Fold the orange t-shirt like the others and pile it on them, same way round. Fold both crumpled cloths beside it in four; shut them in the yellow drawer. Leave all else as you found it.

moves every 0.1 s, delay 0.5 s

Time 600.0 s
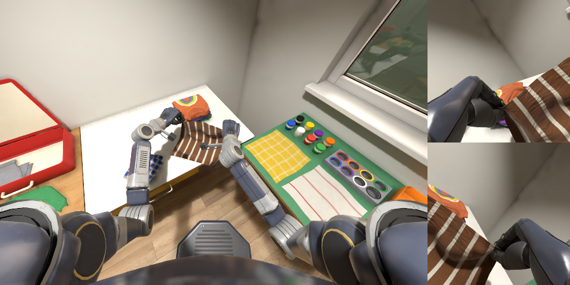C555 R512637364502583556508444582000t516543624i522551626m504547626r488547622l472549609e555633254 L455637381526583550466556425000t516458624i522449626m506454625r488453622l473451610e436631263 E500554

R497510487504501499500 L497510488503500499500
R497510487504500499500 L497510487503499498500
R497510488504500500500 L497510487504499498500
R498509488504501500500 L497509488504499499500
R497509488504501499500 L497509488503499499500
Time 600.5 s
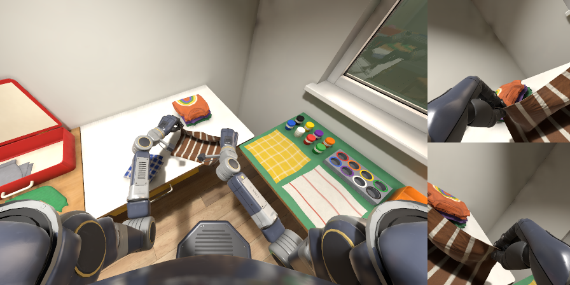C555 R510642357503579562509438578000t516543624i522551626m504547626r488547622l472549609e554634243 L453641375528578556469562428000t516458624i522449626m506454625r488453622l473451610e439633254 E500554

R497510488504501499500 L497510488503499499500
R498509488504501499500 L498510488503500499500
R498509489503501499500 L498509489504500499500
R498509489503502499500 L497509489504499499500
R498510489503502499500 L497509489503499499500
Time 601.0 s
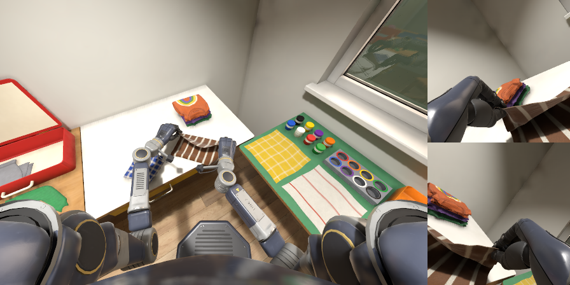C555 R509647351505574567509433573000t516543624i522551626m504547626r488547622l472549609e552634235 L452647369529573561471568432000t516458624i522449626m506454625r488453622l473451610e442634246 E500554

R498509489503501500500 L498509489503499499500
R499505493502500500500 L499505493
hold
hold
hold
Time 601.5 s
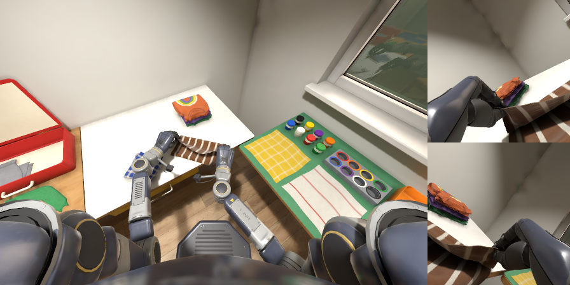C555 R507653345508569572509428569000t516543624i522551626m504547626r488547622l472549609e552633230 L450652363530569566473573437000t516458624i522450626m506454625r488453622l473451610e446634240 E500554

hold
hold
hold
R500498500
hold
hold
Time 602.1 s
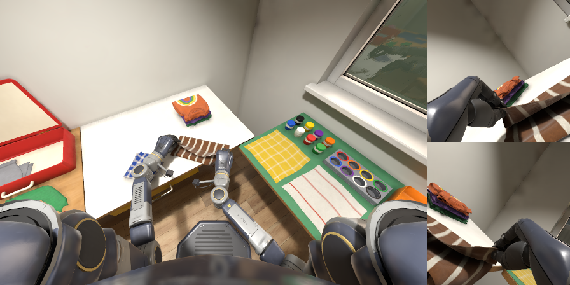C555 R507655343509567574509426567000t516543624i522551626m504547626r488547622l472549609e552633229 L449655361530567568475574438000t516458624i522450626m506454625r488453622l473451610e447634238 E500554

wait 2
R500503495501501500500e497500497 L499502496500499500500
R499506491 L498505492500498500500
R498507490501502500500 L498506490500497501500
R497507491501502499500 L499506490499497501500m500510494
R497507491501502499500 L498506491499497500500
R498507491 L498507491499497500500
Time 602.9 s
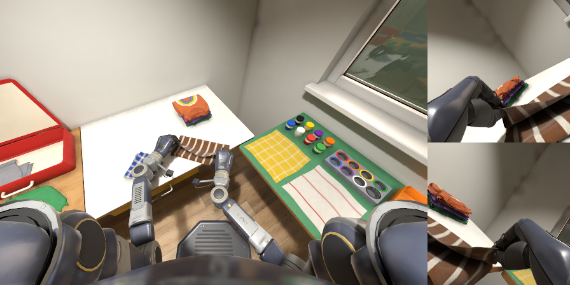C555 R507655343509567574509426567000t516543624i522551626m504547626r488547622l472549609e552633229 L449655361530567568475574438000t516458624i522450626m506454625r488453622l473451610e447634238 E500554

R498507491501501500500 L498506491500497501500
R498507490501502500500 L498506490500498501500m502508495
R498507490501502500500 L498506491499498501500
R499506492501502499500 L498506492499497500500
R499503495 L499503494m501509494
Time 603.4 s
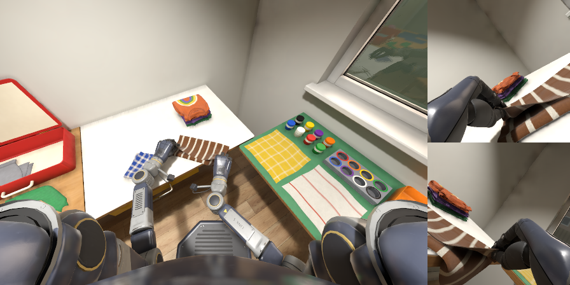C555 R505659338512566574511425565000t516543624i522551626m504547626r488547622l472549609e552633228 L448658356525568569477573436000t515457624i522449626m503455625r488453622l473451610e449633233 E500554

hold
hold
hold
R501499500t503532483i497481491m501492495r500502500l500502500 L501499500t504468482i497520490m502506496r500498500l499499500
R501498501t501514493i499494496m500503498r499508500l500506500 L501498501t502485492i499504498m500495499r499492500l498493500
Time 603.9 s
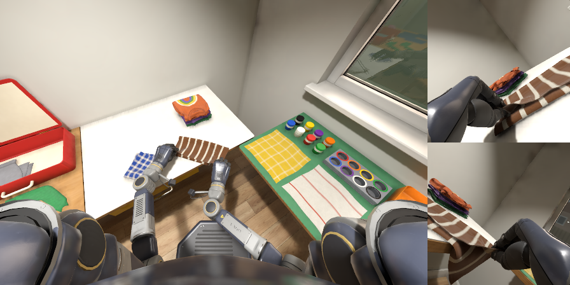C555 R504662334515564575512423563000t516543624i522551626m504547626r488547622l472549609e553633229 L446662352521569569480572434000t516457624i522449626m505455625r488453622l473451610e452633229 E500554

R501498501t499492499i500510500m499515501r500515500l499514501 L501497502t500507499i499491499m500485501r500485500l498486500
R500497501t497483501i499513501m498515500r500516500l499517500 L501497501t499515501i499486500m499482502r500484500l500487500
R500497501t498481501i498514499m498514499l500511500 L501497501t499519502i499486499m500485501l501490500
R501497501t499488501i499508499m499509499r500506500l501506499 L501497501t499513501i500491500m500490500r500494500l500493500
R501497501t500497500i499503499m499504499l501503500 L501497501t500504500i500497500m500496499l501495500
R501498501i500499500 L501497501i500501500
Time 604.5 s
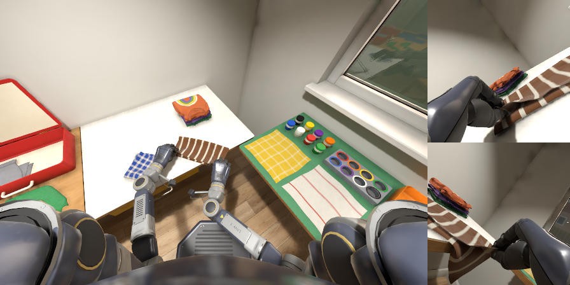C555 R504662334515564575512424563000t518544624i523552626m507549626r488549622l472551609e553633229 L447662352521569569480572434000t516457624i522448626m506453625r487451622l472449610e452632229 E500554

hold
hold
R500499499
hold
hold
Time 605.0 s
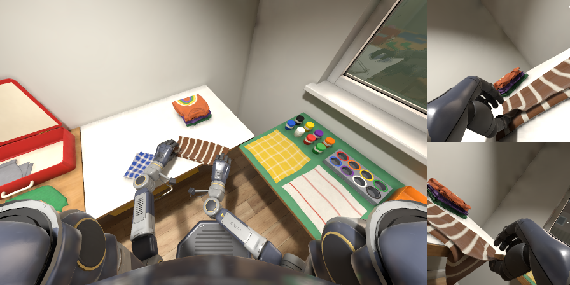C555 R505661335515564575512424563025t515527624i521567625m504566625r487565622l472567609e553633229 L447661353521569569480572434025t515473624i521433625m504434625r487435622l472434610e452633229 E500554

hold
R500500496 L499500496
R499501493 L499499493
R499501491 L498498491
R499501490 L498499491
R500501490 L498499491
R502500490 L498498491
R503500490 L498498490
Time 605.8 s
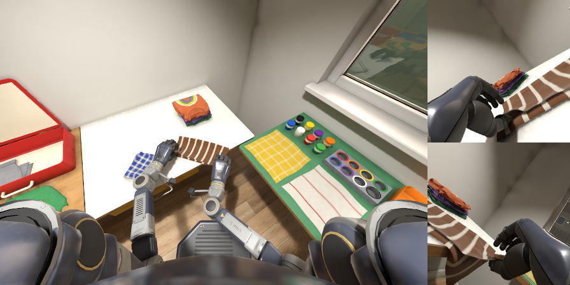C555 R504661334515564575512424563023t515528624i521566625m504566625r487566622l473568610e553633229 L447660352521569569480572434023t515473624i521434625m504434625r487434622l473432610e452633229 E500554

R504499489 L498498490
R505499488 L498497489
R504500487 L498495489
R505500486 L497495489
R505499486 L497495489
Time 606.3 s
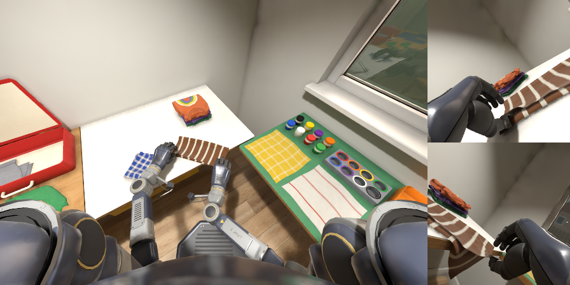C555 R505661330515564575512424563023t515528624i521566625m504566625r487566622l473568610e553632225 L445660348521569569480572434023t515473624i521434625m504434625r487434622l473432610e454632226 E500554

R503499491 L499497493
L500498497500500501500
hold
L500500500
hold
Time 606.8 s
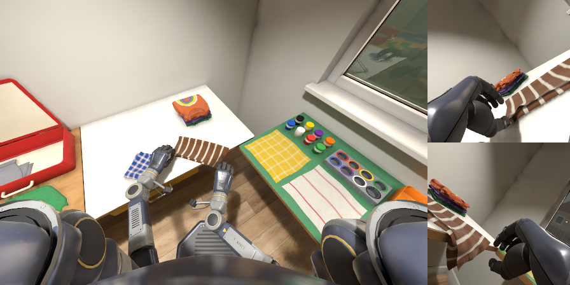C555 R507661323515564575512424563023t515528624i521566625m504566625r487566622l473568610e553630218 L444658342521569569480572434023t515473624i521434625m504434625r487434622l473432610e457630223 E500554

hold
hold
hold
hold
hold
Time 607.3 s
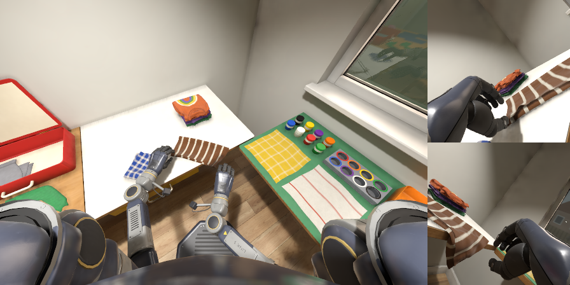C555 R507661322515564575512424563023t515528624i521566625m504566625r487566622l473568610e553629216 L444657341521569569479572434023t515473624i521434625m504434625r487434622l473432610e458630221 E500554

hold
hold
hold
hold
hold
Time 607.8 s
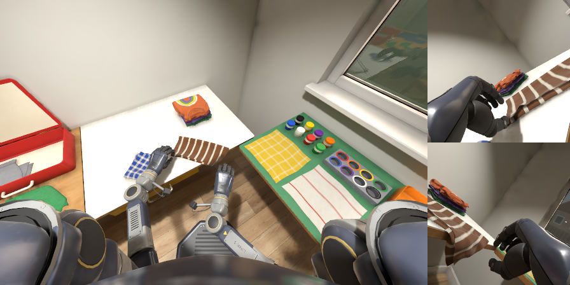C555 R507661322515564575512424563023t515528624i521565625m504566625r487566622l473568610e553629216 L444657341521569569479572434023t515473624i521434625m504434625r487434622l473432610e458630222 E500554

hold
hold
hold
R501500499 L501500500 B500500501
R502500499 L502500500500501500500 B500500503
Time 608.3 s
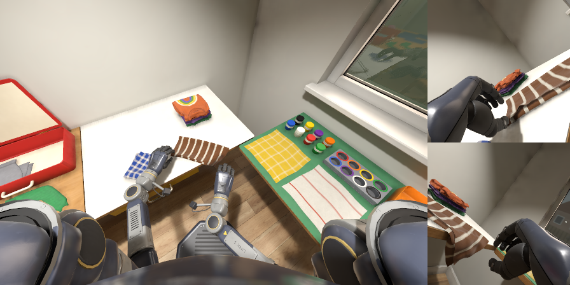C555 R507661322515564575512424563023t515528624i521566625m504566625r487566622l473568610e553629216 L444657341521569569479572434023t515473624i521434625m504434625r487434622l473432610e458630222 E500554

R503500498500501500500 L504499501 B501499505
R504499498500502500500 L505499501500502500500 B501498507
R505500498500502500500 L506499502 B501498509
R506500497500502500500 L508499503500502500500 B501498511
R506500497500503500500e497498495 L509499503500503500500 B501498513
R507499497500503500500 L509499503500503500500 B501498515
R508500496500503500500 L510499503500503500500 B502497516
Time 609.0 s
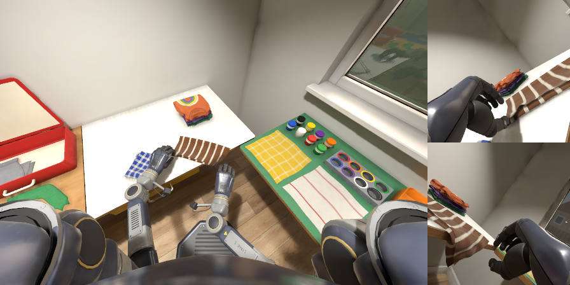C555 R508661322516564575513424563023t515528624i521565625m504566625r487566622l473568610e554629215 L445657342522569569479572434023t515473624i521434625m504434625r487434622l473432610e457630222 E500554

R509500496500504500500 L512500503500504500500 B502497517
R510500496500504500500 L513500504500504500500 B502496519
R510500495500504500500 L514500504501504500500 B502496520
R510499494500504500500 L514499504501504500500 B502496521
R511499494501505500500 L515499504500505500500 B502497522
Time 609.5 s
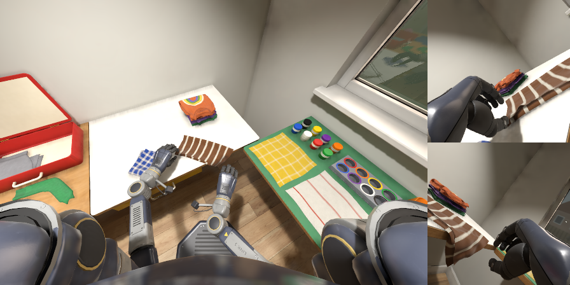C555 R512661320519565574516424563023t515528624i521566625m504566625r487566622l473568610e552628213 L449657343525570567475572435023t515473624i521434625m504434625r487434622l473432610e456630223 E500554

R510500494501505500500 L515499503500505500500 B502496523
R510500494500505500500 L515500503500505500500 B502496523
R511500494500505500500 L516500503500504500500 B503496523
R511499493500505500500 L517499503500504500500 B503496524
R511499493500505500500 L516499503500505500500 B502495524
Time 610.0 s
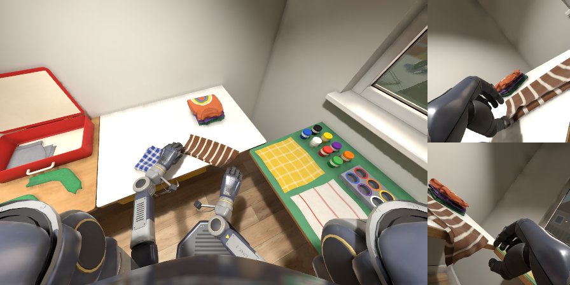C555 R517661318524565572520424561023t515528624i521566625m504566625r487566622l473568610e552627211 L456657346530569566471572437023t515473624i521434625m504434625r487434622l473432610e454631225 E500554

R511500493500505500500 L515499502500505500500 B502495524
R510500492500505500500 L516499501500505500500 B502496523
R509500493500504500500 L516500502500505500500 B503496522
R509500493500504500500e496496493 L514500502500504500500 B502496521
R509500493500504500500 L514499501500504500500 B502497521
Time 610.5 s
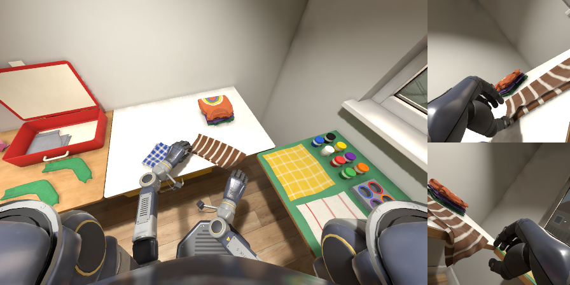C555 R523661314531564570526423559023t515528624i521566625m504566625r487566622l473568610e551626208 L466657348536569562465572440023t515473624i521434625m504434625r487434622l473432610e451632227 E500554

R508499493500504500500 L514499500500504500500 B502497520
R507499494500504500500 L512499500500504499500 B502497519
R507500494500504500500 L512500500500503500500 B502497517
R506500494500503500500 L511500500500503500500 B502497515
R505499495500503500500 L510499500500503500500 B501497514
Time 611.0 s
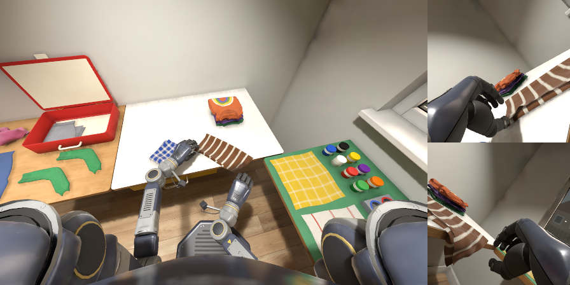C555 R529662310537565567531424556023t515528624i521565625m504566625r487566622l473568610e551624205 L474657349541570559460572443023t515473624i521434625m504434625r487434622l473432610e449633230 E500554

R505499495 L508499500501503500500 B501498513
R504499495500502500500 L507499499501502500500 B501498511
R503500497500502500500 L505499499500501500500 B501498508
R503500498 L504500499500501500500 B501499506
L504500499 B501499504
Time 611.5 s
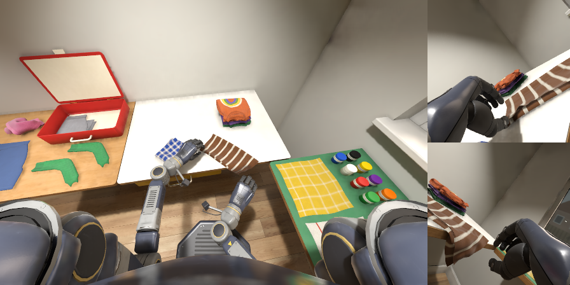C555 R533662308542565564535424554023t515528624i521565625m504566625r487566622l473568610e550623203 L481657349545569556456572446023t515473624i521434625m504434625r487434622l473432610e447633233 E500554

L502499499500501500500
hold
hold
hold
hold
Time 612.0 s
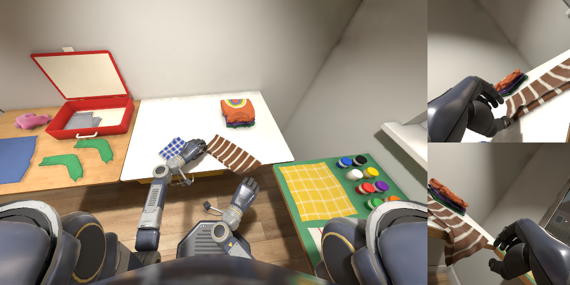C555 R534661306543565563537424553023t515528624i521565625m504566625r487566622l473568610e549622203 L484657349547569555455572448023t515473624i521434625m504434625r487434622l473432610e447634234 E500554

hold
hold
Le495500500
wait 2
Le495500500
hold
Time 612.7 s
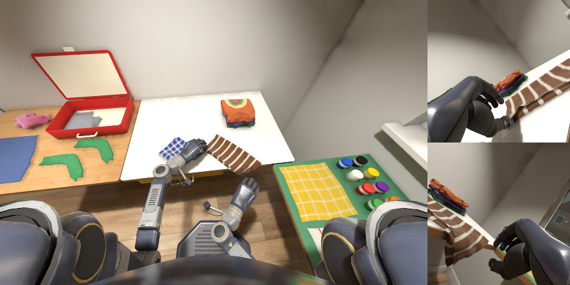C555 R535661306543565563537424553023t515528624i521565625m504566625r487566622l473568610e550622203 L484657349547569554454572448023t515473624i521434625m504434625r487434622l473432610e447634234 E500554

hold
Le495500500
hold
hold
Le495500500
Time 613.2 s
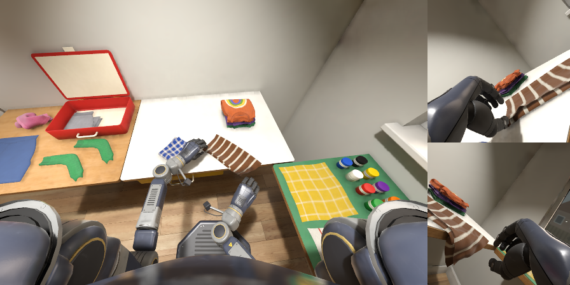C555 R535661306543565563537424553023t515528624i521565625m504566625r487566622l473568610e550622203 L484657349547569555454572448023t515473624i521434625m504434625r487434622l473432610e445634234 E500554

hold
Le493500500
hold
Le493499501
hold
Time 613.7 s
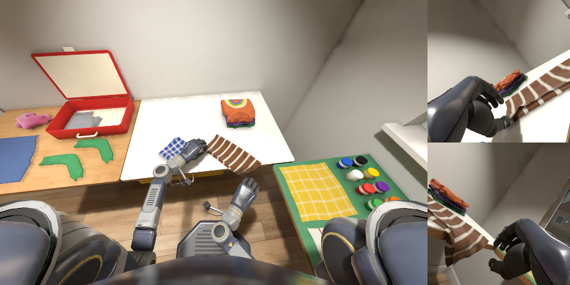C555 R535661306543565563537424553023t515528624i521566625m504566625r487566622l473568610e550622203 L484657349547569554454572448023t515473624i521434625m504434625r487434622l473432610e443634234 E500554

Le491499501
Le488499501
Le487499502
Le486499502
Le483498503
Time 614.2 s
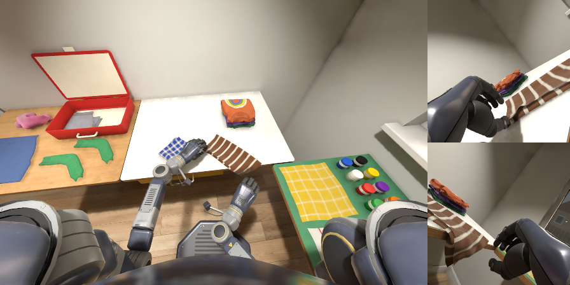C555 R535661306543565563537424553023t515528624i521566625m504566625r487566622l473568610e550622203 L484657349547569555454572448023t515473624i521434625m504434625r487434622l473432610e440633234 E500554

Le480497504
Le479496505
Le478495506
Le478494507
R501499499t500496500i500504500m500503500r500504500l500504500 L500499499t500503500i500497500m500497500r500496500l500496500e479493507
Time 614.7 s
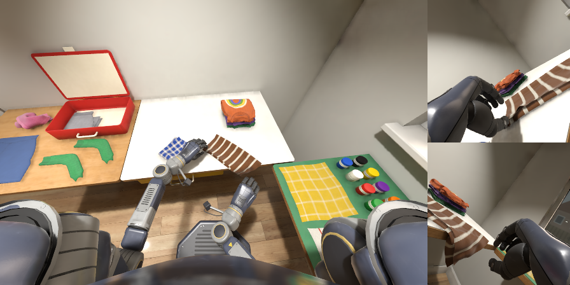C555 R535661306543565563537424553023t515528624i521566625m504566625r487566622l473568610e550622203 L484657349547569554454572448023t515473624i521434625m504434625r487434622l473432610e433633235 E500554

R503494498495499503500t500491500i500510500m500509500r500510500l500509500 L501494495498498500500t500512500i500488500m500489500r500489500l500488500e480493502
R506488497490497506500i500509500 L502489489496497500500t500511500r500489500
R508485496488497507500 L502487485495496500500r500492500
R508485496488497508500 L503488485494496500500
R507486498489497508500 L504489485494496499500
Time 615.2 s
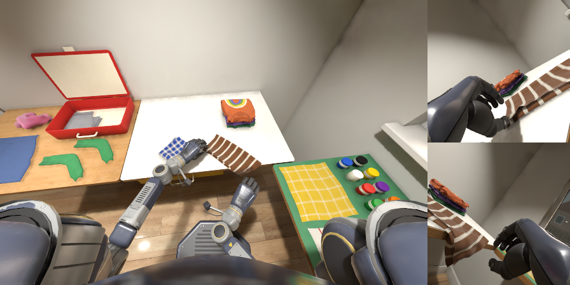C555 R535661306543565563537424553024t515528624i521566625m504566625r487566622l473568610e550622203 L484657349547569554454572448024t515473624i521434625m504434625r487434622l473432610e422630238 E500554

R507487499489497507500 L505491486495496499500
R508488499488497507500 L505494486495496500500e474480519
R508489499488496507500 L506496485494496500500e479482519
R508490499490494506500 L507498484493495497500e490491508
R508491500491493504500 L508499483492493494500e500500497
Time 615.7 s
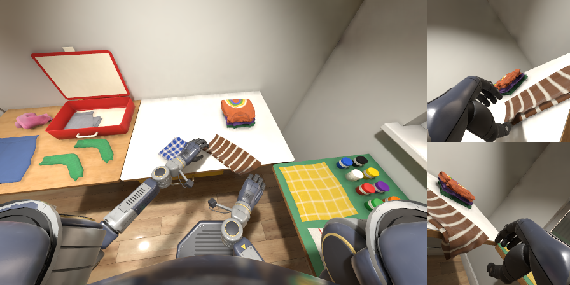C555 R538655304532580551542440568041t515519624i521575625m504575625r487576622l473577610e550616194 L485652343544574551458567439046t515484624i521422625m504423625r487422622l473420610e407624240 E500554

R507491500492492503500 L510500482492492493500e506505491
R507491500492491502500 L513502481492492493500e511510486
R507492500492491502500 L515503481492492493500e516513482
R507493500491491503500 L516503480491492492500e516512483
R507493500491491503500 L516504481491492492500
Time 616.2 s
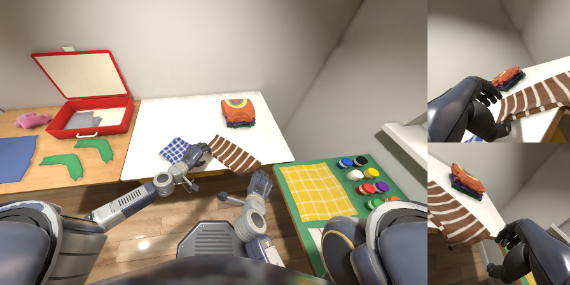C555 R541650304518592534542461582042t515519624i521575625m504575625r487576622l473577610e546610189 L488650335543578546466560428046t515484624i521422625m504423625r487422622l473420610e395615247 E500554

R506493500492491502500 L517504482492493493500
R506495500492491502500 L517504483492493493500
R506496500491492503500 L516505484492492493500
R506497500491492503500 L515506487492492493500
R505497501492491503500 L514506490492492492500
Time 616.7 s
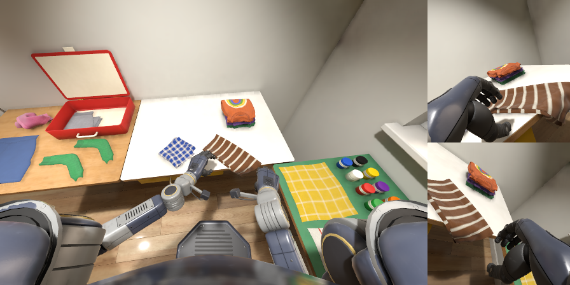C555 R544646304508597521529477593042t515519624i521575625m504575625r487576622l473577610e549613191 L496651324547578540487551415046t515484624i521422625m504423625r487422622l473420610e401620240 E500554

R504499500496490502500 L513507492493492491500
R505500499501490501500 L512509492496491490500
R505500499503490501500 L511511492497491490500
R505500499503490501500 L511512493498491489500
R505501500504489500500 L512515494498490489500
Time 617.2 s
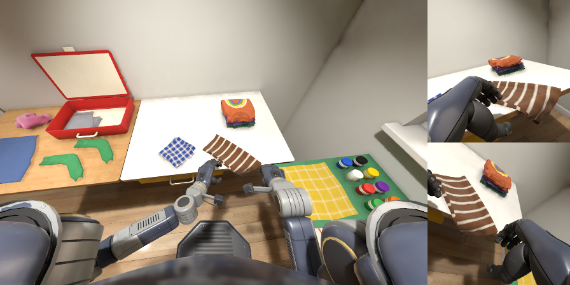C555 R548643303502600506514493599042t515519624i521575625m504575625r487576622l473577610e551621201 L504654316553577536507538408046t515484624i521422625m504423625r487422622l473420610e409625237 E500554

R506502500504489500500 L512516495497490489500
R506502500503490501500 L511517495497491490500
R505501501503490501500 L511517495498491490500
R504501501503490501500 L510517495498490489500
R505502501503490501500 L509516496498490489500
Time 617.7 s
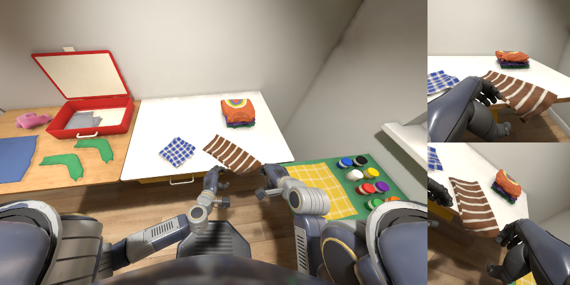C555 R550643304498600508494492599042t515519624i521575625m504575625r487576622l473577610e550621202 L511660313561569540529528409046t515484624i521422625m504423625r487422622l473420610e415628237 E500554

R505502501504490500500 L508516496497491489500
R504502501504490500500 L507515496497491489500
R504502500503490501500 L505513497498491490500
R504502501504490501500 L504512498498491490500
R504503501506491503500 L503510499498494493500
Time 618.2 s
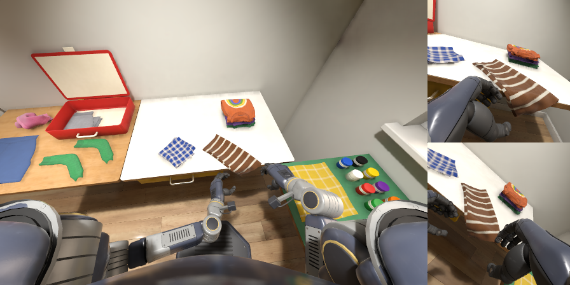C555 R553644305495599513475486596042t515519624i521575625m504575625r487576622l473577610e551621201 L517669311565558549550516415046t515484624i521422625m504423625r487422622l473420610e424631239 E500554

R504504500508493506500 L502508500
R505504500510494507500 L501507501
R505505500511495507500 L502507502
R505505501511495507500 L502507503
R505506501511495507500 L501506504
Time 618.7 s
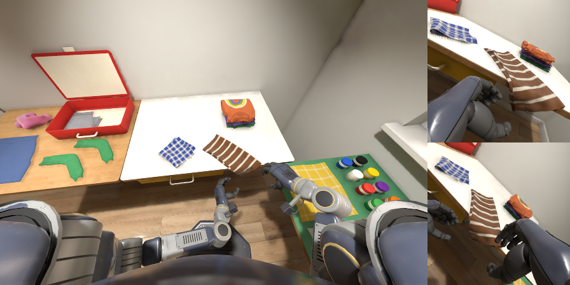C555 R555646306490598520457478588042t515519624i521575625m504575625r487576622l473577610e552623204 L521676310566547558566501424046t515484624i521422625m504423625r487422622l473420610e433633241 E500554

R504506502510495507500 L500506505
R504507502510494507500 L501505505
R504508502511494506500 L501504505
R504508502511495506500 L500504506
R504508502510495507500 L500504507
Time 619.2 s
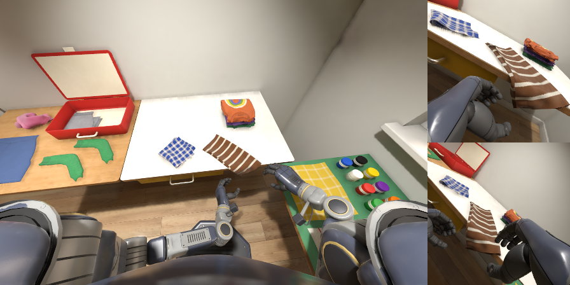C555 R557648307475590536452456576042t515519624i521575625m504575625r487576622l473577610e551622203 L522680311566547558566500425046t515484624i521422625m504423625r487422622l473420610e436634242 E500554

R503507502509494507500 L500503507
R501504502506496504500 L500501505
hold
hold
R499500499500500500500
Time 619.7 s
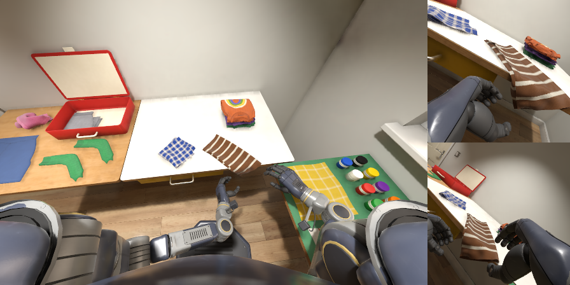C555 R559652309460577550452436560042t515519624i521575625m504575625r487576622l473577610e549626209 L522683314566547558566500425046t515484624i521422625m504423625r487422622l473420610e438634242 E500554

hold
hold
hold
hold
L499500500
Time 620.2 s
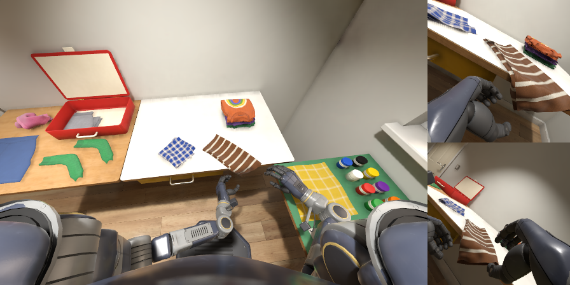C555 R560653310453571553453429553042t515519624i521575625m504575625r487576622l473577610e549628214 L523683316566547558566500425046t515484624i521422625m504423625r487422622l473420610e439634242 E500554

R499500499
hold
L499499499
hold
L500500501
L502500506
L504500509
L505500509
L505500508
L505500507
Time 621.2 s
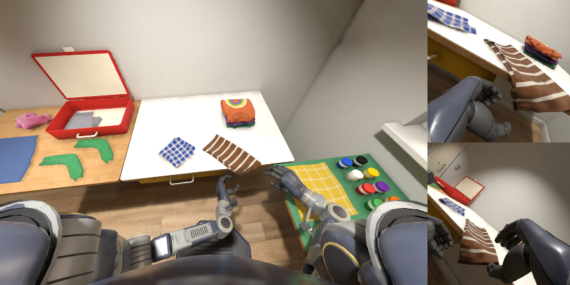C555 R560654310453571553454429553042t515519624i521575625m504575625r487576622l473577610e549628214 L522683316566547558566500425046t515484624i521422625m504423625r487422622l473420610e439634242 E500554

L505500506
L505500504
L505500503
L505499503
L505499503
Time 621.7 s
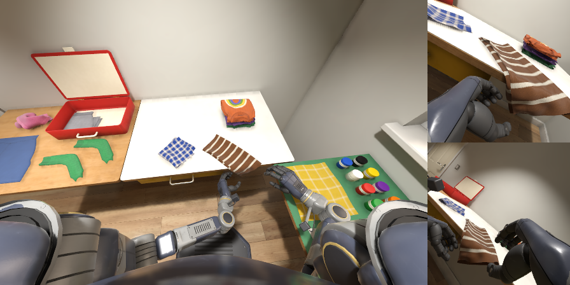C555 R560654310453571553454429553042t515519624i521575625m504575625r487576622l473577610e549628214 L525684320566547558566500425046t515484624i521422625m504423625r487422622l473420610e443634243 E500554

L506499502
L506499500
L507499499
L508500499
L508500500
